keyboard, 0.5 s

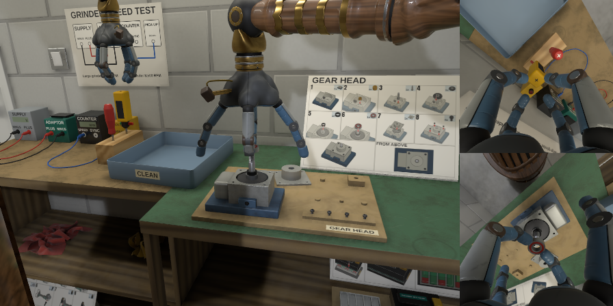R 39 245 704, 0 100 0, 13 0 99, 29, tips 0 -24 162, 116 0 176, 0 25 162, -116 0 177. L -392 120 1171, 0 100 0, -27 0 -96, 52, tips 0 36 179, 36 0 179, 0 -35 178, -35 0 179. Base. Camera 1251, -1 33 94, 100 4 0

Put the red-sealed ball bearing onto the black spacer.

R> d1 f6 w2 x15
